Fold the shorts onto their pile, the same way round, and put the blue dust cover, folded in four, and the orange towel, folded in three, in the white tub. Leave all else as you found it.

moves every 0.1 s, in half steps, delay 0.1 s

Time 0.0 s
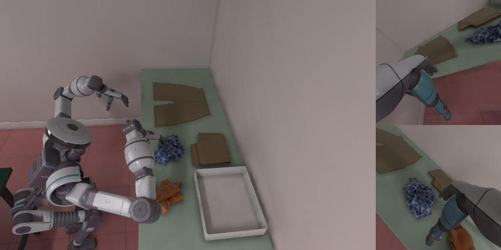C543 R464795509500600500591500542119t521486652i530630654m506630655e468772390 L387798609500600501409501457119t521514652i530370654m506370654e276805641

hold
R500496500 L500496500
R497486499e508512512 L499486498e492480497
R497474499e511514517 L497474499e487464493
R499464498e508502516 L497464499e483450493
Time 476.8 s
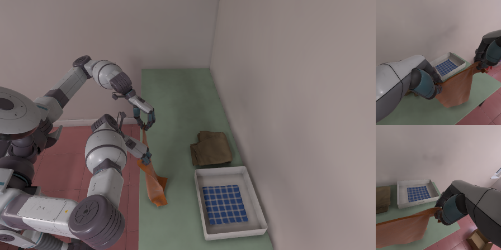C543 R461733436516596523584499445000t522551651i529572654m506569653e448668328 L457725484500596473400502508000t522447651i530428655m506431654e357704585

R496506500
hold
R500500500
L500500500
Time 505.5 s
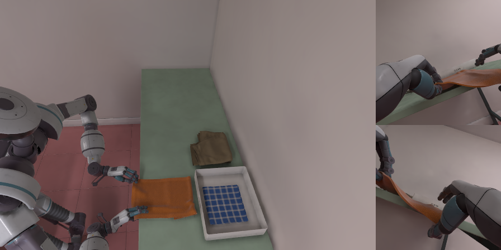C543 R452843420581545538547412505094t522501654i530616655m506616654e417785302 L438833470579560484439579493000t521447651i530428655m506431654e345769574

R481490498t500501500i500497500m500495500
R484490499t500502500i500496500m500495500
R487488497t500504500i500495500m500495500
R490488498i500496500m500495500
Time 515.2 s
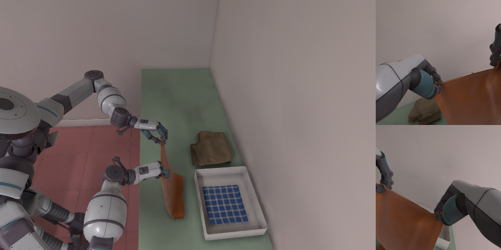C543 R487744423547582533584447511000t515545653i527562654m505564655e435715286 L481742476553583483415552490000t521447651i530428655m506431654e368725581

R526436498498500510500e501458502 L527436500498500510500
R526434498498500510500e501456502 L527434500500500509500
R525436496498500510500e500458504 L525436496500500509500
R523434497500500509500e499462503 L525436496498500510500
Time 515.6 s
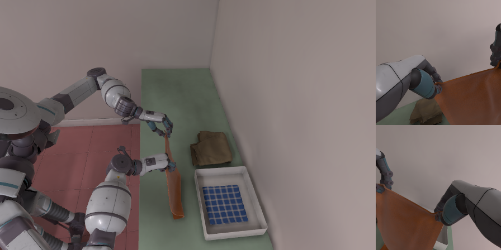C543 R492731423540586532588454511000t515545653i527562654m506564655e435706287 L487728476547586482412546489000t521447651i530428655m506431654e376719579

R522434495499500507500e499464503 L522434495497500508500
R521438494499500507500e499468503 L521438496
R519436493e496468502 L521436492499500503500
R517436489499500503500e495466503 L520436490500498504500
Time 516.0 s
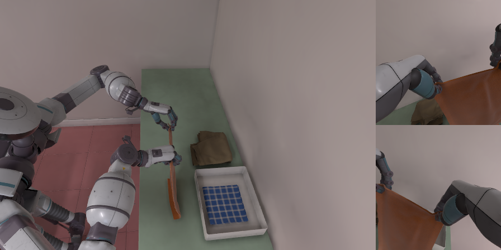C543 R497717422535588532591460511000t515545653i527561654m506564655e435698288 L491715475542589481409540489000t521447651i530428655m506431654e383712576

R517436485499500503500 L518434487
R518436482500500504500 L519436484501500502500
R519436479 L518436482500500504500e537462475
R517436480499500503500 L517436480e536460473
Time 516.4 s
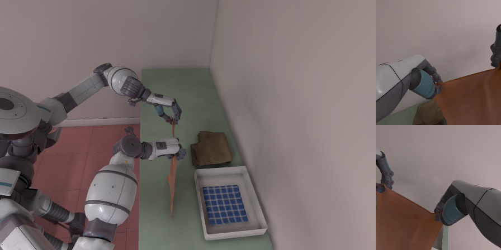C543 R501703419532589532592463512000t515545653i527561654m506564655e434691288 L495701472539590481408538488000t521447651i530428655m506431654e391706571

R514442479499502503500 L514440479499500503500e532466475
R511448481499502503500 L511448481
R508458485499500503500 L509458487501500502500
R506470490 L507472492
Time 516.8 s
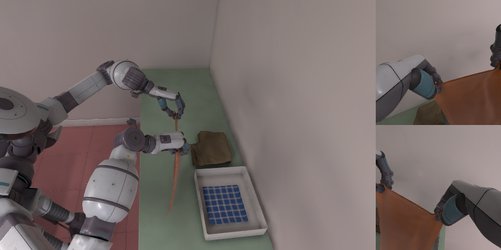C543 R504690415530590531593465511000t515545653i527561654m506564655e433686288 L498688468537591480407535489000t521447651i530428655m506431654e398698565

R504486496 L504486494
L502496499
R500500500
hold
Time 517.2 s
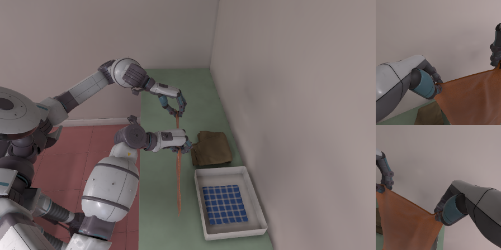C543 R505686413529590531593466512000t515545653i527561654m506564655e432685288 L499684466536591481407534489000t521447651i530428655m506431654e401696563

hold
hold
hold
hold
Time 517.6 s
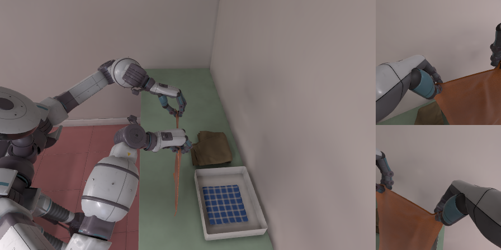C543 R505686413530590531593465512000t515545653i527561654m506564655e432685288 L499684466536591481407535489000t521447651i530428655m506431654e401696563

hold
hold
hold
hold
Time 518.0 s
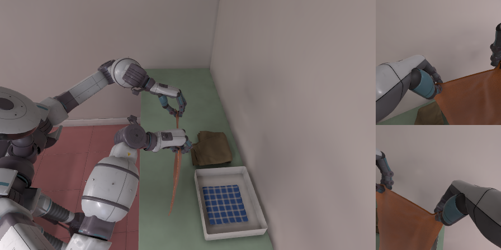C543 R505686413530590531593465512000t515545653i527561654m506564655e432685288 L499684466536591481407535489000t521447651i530428655m506431654e401696563

hold
hold
hold
hold
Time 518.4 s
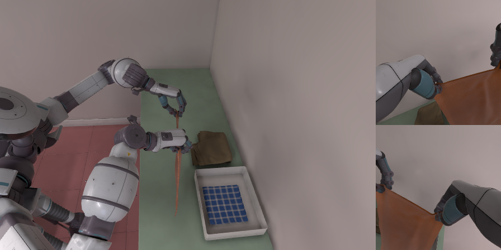C543 R505686413530590531593465512000t515545653i527561654m506564655e432685288 L499684466536591481407535489000t521447651i530428655m506431654e401696563

hold
hold
hold
hold
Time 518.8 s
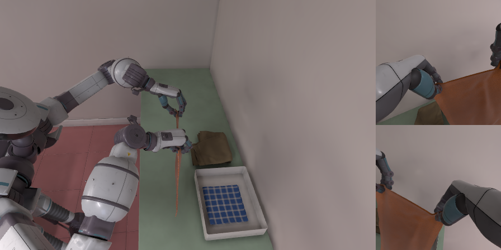C543 R505686413530590531593465512000t515545653i527561654m506564655e432685288 L499684466536591481407535489000t521447651i530428655m506431654e401696563

hold
hold
hold
hold
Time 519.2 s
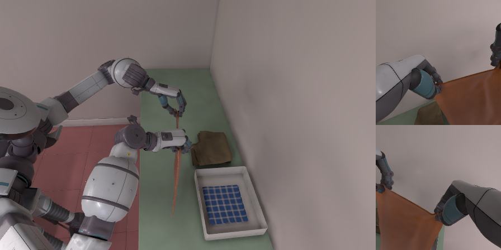C543 R505686413530590531593465512000t515545653i527561654m506564655e432685288 L499684466536591481407535489000t521447651i530428655m506431654e401696563

hold
hold
hold
hold
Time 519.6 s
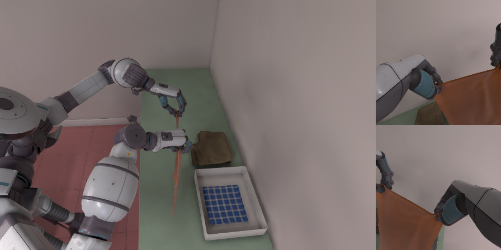C543 R505686413530590531593465512000t515545653i527561654m506564655e432685288 L499684466536591481407535489000t521447651i530428655m506431654e401696563

hold
hold
hold
hold
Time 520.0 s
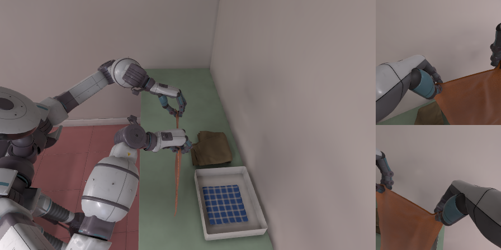C543 R505686413530590531593465512000t515545653i527561654m506564655e432685288 L499684466536591481407535489000t521447651i530428655m506431654e401696563

hold
hold
hold
hold
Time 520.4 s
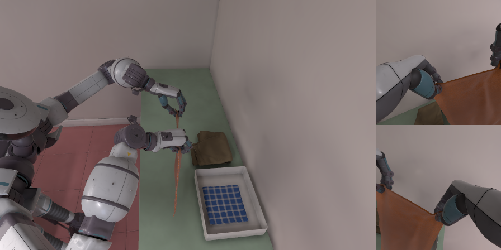C543 R505686413530590531593465512000t515545653i527561654m506564655e432685288 L499684466536591481407535489000t521447651i530428655m506431654e401696563

hold
hold
hold
hold
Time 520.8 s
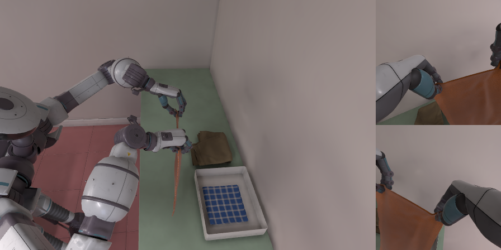C543 R505686413530590531593465512000t515545653i527561654m506564655e432685288 L499684466536591481407535489000t521447651i530428655m506431654e401696563

hold
hold
hold
hold
hold
